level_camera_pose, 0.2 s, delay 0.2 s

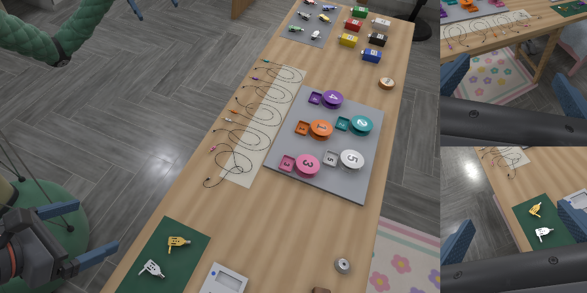R -207 529 229, 59 55 59, 74 -8 -67, 110. L -179 533 957, 50 41 -77, -86 13 -49, 110. Camera 739, 3 79 61, 100 -3 0
R448632307559555559574492433110 L455633489550541423414513451110

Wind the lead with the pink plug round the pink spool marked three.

R448632308559555559574492433106 L457634488549542424413515452104
